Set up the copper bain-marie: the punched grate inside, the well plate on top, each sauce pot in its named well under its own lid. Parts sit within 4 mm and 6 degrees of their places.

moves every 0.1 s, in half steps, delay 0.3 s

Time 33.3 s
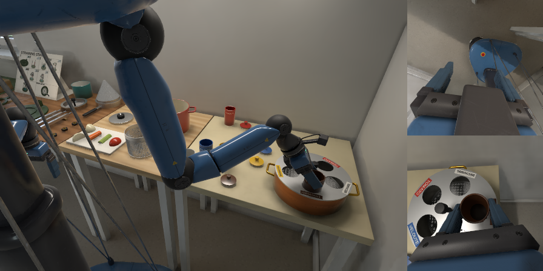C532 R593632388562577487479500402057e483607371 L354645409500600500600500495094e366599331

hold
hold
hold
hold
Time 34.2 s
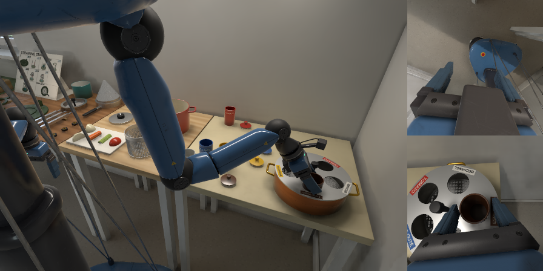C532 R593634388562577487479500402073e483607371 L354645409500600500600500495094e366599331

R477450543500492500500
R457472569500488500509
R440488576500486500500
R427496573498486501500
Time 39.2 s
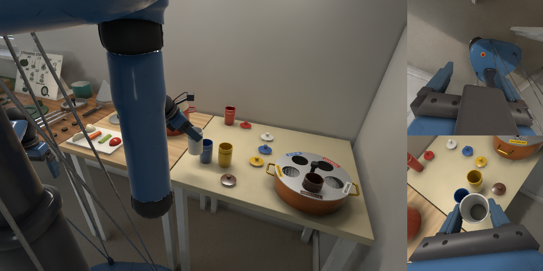C532 R497613431559577524536501407057e470607347 L354645409500600500600500495094e366599331

R607478495499514498500
R606482493501516497500
R607482490501516497500
R608482487500516500500
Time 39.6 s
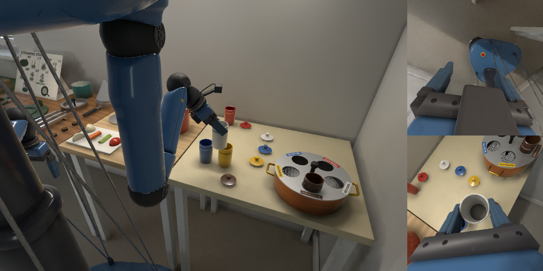C532 R520606430561577517527500404057e465608357 L354645409500600500600500495094e366599331

R609484485500516500500
R607486481499514498500
R606486479499514498500
R604486476502516499500
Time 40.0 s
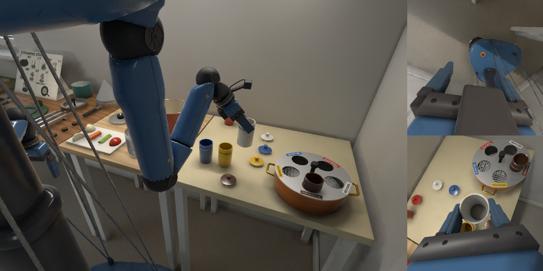C532 R547602428563577509514501401057e473608373 L354645409500600500600500495094e366599331

R605486473502516499500
R605488469499514498500
R603490463499514498500
R601494460500514500500
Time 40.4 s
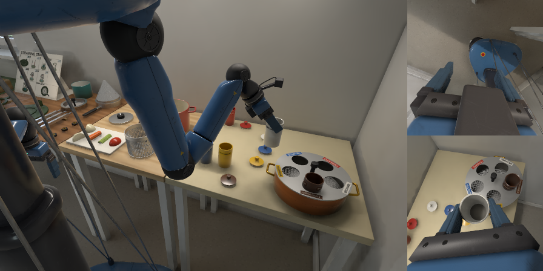C532 R567600423564577503504501400057e483606380 L354645409500600500600500495094e366599331

R600496454500514500500
R593502446499514498500
R588510439501514497500
R578524433502514499500
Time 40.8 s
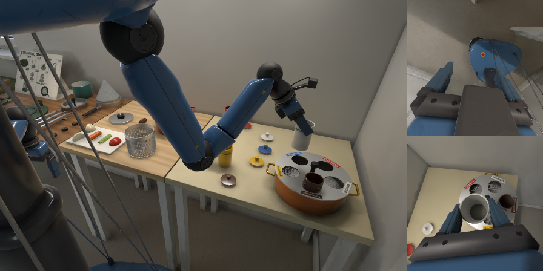C532 R590598415564577496493500400057e497602384 L354645409500600500600500495094e366599331

R566538431500512500500
R542556442500510500500
R522564460
R507556478499504498500
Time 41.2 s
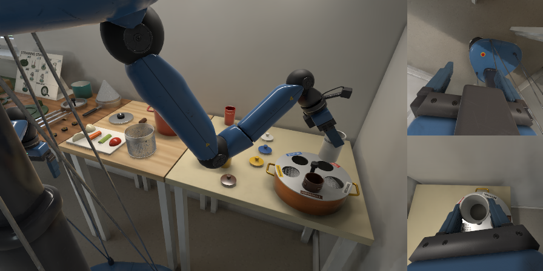C532 R609602401563577489483500401057e507598382 L354645409500600500600500495094e366599331

R501542493
R497522499
R498506501
hold
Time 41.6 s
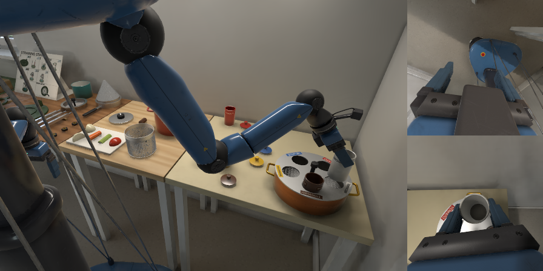C532 R614615393563576486479500402057e506599378 L354645409500600500600500495094e366599331

R500500500
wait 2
R500508500
R500516500501500502500
R500520500
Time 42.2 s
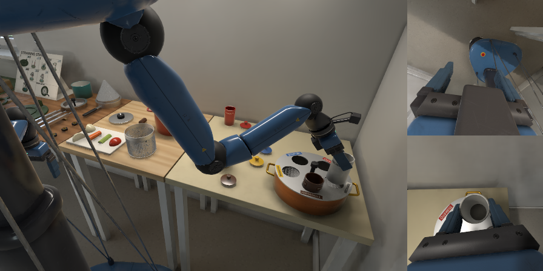C532 R614616393563576486479500402057e506599378 L354645409500600500600500495094e366599331

R500522500
R500532500
R500540500
R498548501
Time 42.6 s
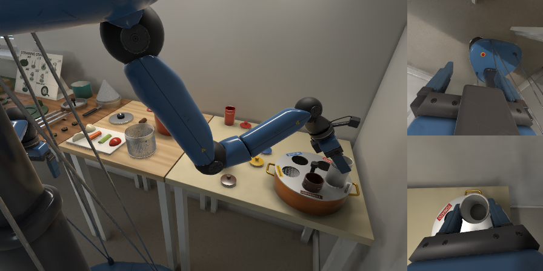C532 R614619393562577487479500402057e505600378 L354645409500600500600500495094e366599331

R498550501
R500540500
R500526500502500499516
R497512499
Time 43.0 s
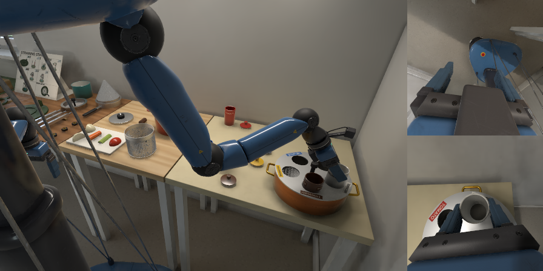C532 R614629393562577487479500402057e503601377 L354645409500600500600500495094e366599331

R497504499
hold
hold
hold
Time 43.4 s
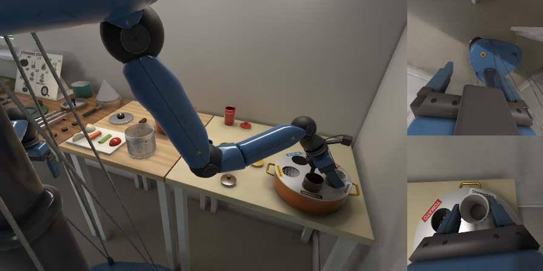C532 R614634393563577487479501402070e502601376 L354645409500600500600500495094e366599331

R498482501
R493462504
R477442512500498500500
R459430521
R439436534498496501500
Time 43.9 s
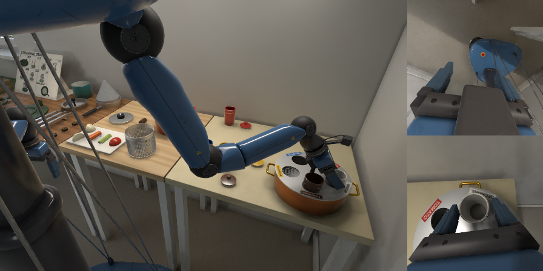C532 R614633393563577487479501402073e502601376 L354645409500600500600500495094e366599331

R423450542498494501509
R412468547500494500500
R407480550500494500500
R405490551500494500500
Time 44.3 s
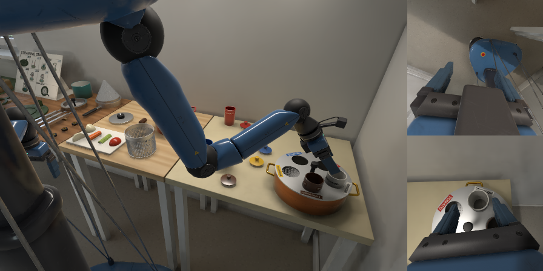C532 R605619398563577488481501402073e498602377 L354645409500600500600500495094e366599331

R405496551498494501500
R405504551498494501500
R405508551500492500500
R405512551501492502500
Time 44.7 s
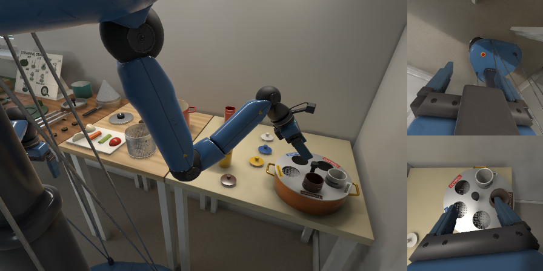C532 R585614409564576491486501401082e487606377 L354645409500600500600500495094e366599331

R407514550501494502500
R407518550500494500500
R405522551500494500500
R405524551499494503500
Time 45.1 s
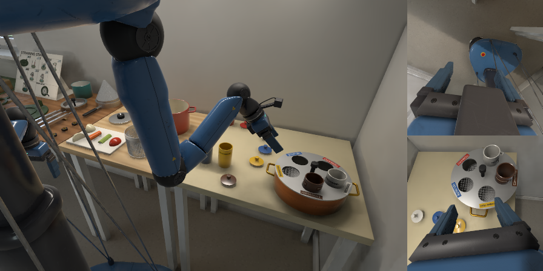C532 R561616421564576495492500400082e474608372 L354645409500600500600500495094e366599331

R408526549499494503500
R415530548500494500500
R421532543500494500500
R439528531
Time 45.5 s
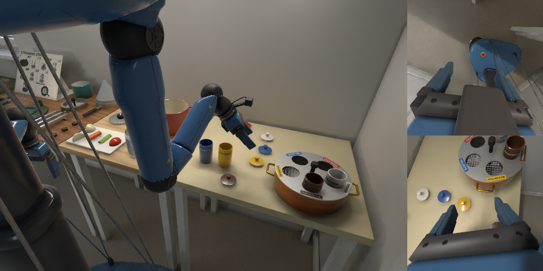C532 R541620432564576497496500400082e469609369 L354645409500600500600500495094e366599331

R463522519501498502500
R483514511
hold
R498502501
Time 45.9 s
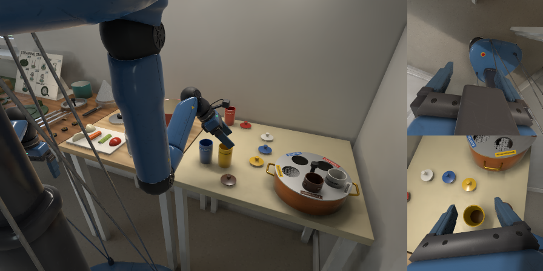C532 R526626439565576499499500400082e468609367 L354645409500600500600500495094e366599331

hold
R500502500
R502510504
R505524504
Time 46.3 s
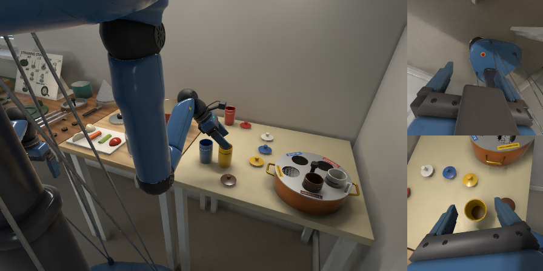C532 R524627440564577500499500400082e468609367 L354645409500600500600500495094e366599331

R504536503
R501544502500500500465
R500540500
R499530498
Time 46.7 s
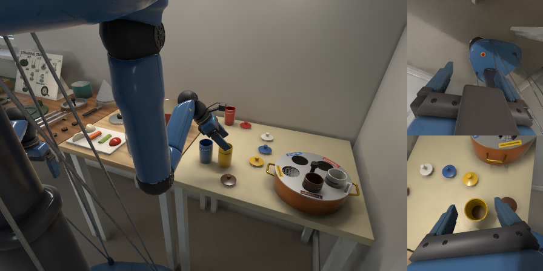C532 R525631441564577500499500400082e468609367 L354645409500600500600500495094e366599331

R499516498
R500504500
hold
hold
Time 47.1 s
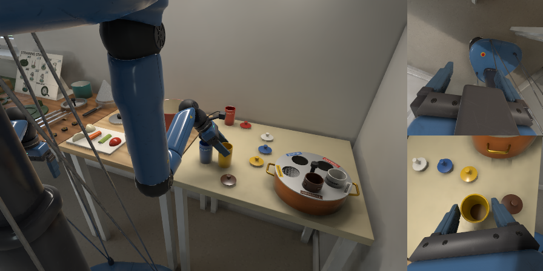C532 R525639441564577500499500400057e467609365 L354645409500600500600500495094e366599331

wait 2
R500488500
R502474499
R511454495
R522440486
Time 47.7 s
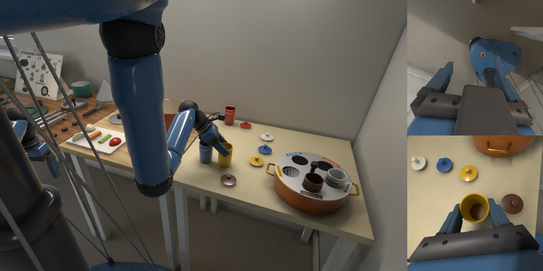C532 R525639441564577500500500400056e467609365 L354645409500600500600500495094e366599331

R543436474
R561440462
R571450455
R577460452
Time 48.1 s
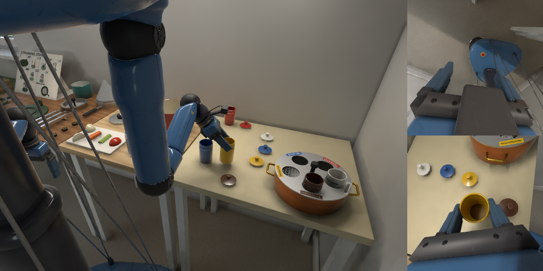C532 R529628439564577500500500400056e468609367 L354645409500600500600500495094e366599331

R580468450
R582474449
R584480448
R584484448
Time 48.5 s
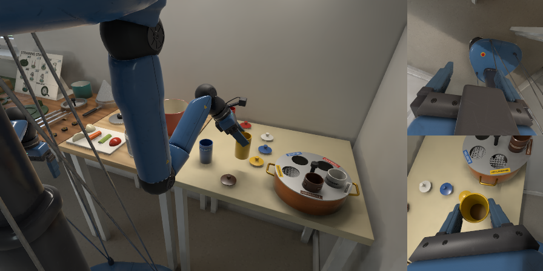C532 R545618429564577500500500400056e470609369 L354645409500600500600500495094e366599331

R584490448
R582494449
R576498455
R563504461
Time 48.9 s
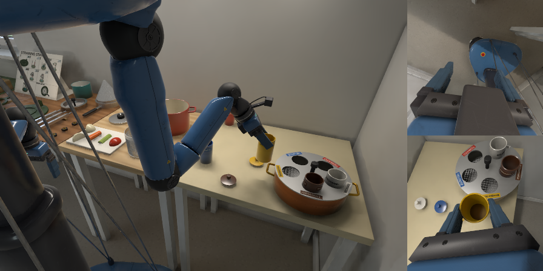C532 R563614418564577500500500400056e475608372 L354645409500600500600500495094e366599331

R543508474
R526510485
R512506492
hold
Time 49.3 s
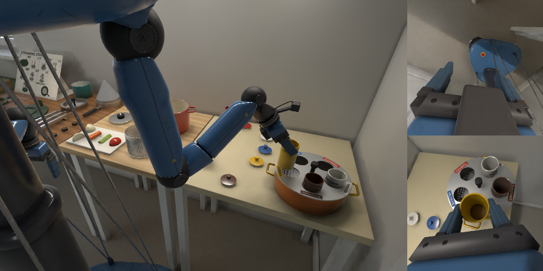C532 R579615408564577500500500400056e481607373 L354645409500600500600500495094e366599331

hold
R499508503
R497518504
R496520502
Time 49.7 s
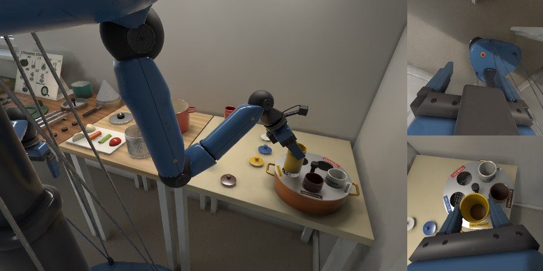C532 R581616407564577500500500400056e481607373 L354645409500600500600500495094e366599331

R498522501
R500532500
R500540500
R500546500
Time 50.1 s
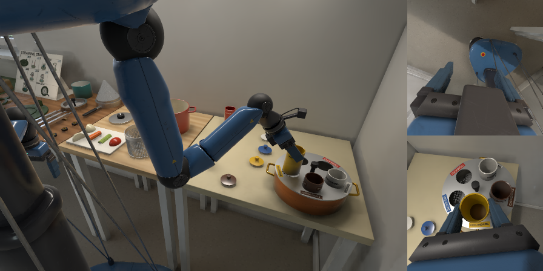C532 R581619407564577500500500400056e480608372 L354645409500600500600500495094e366599331

R499550498
R499540498
R500526500500500500517
R498512501
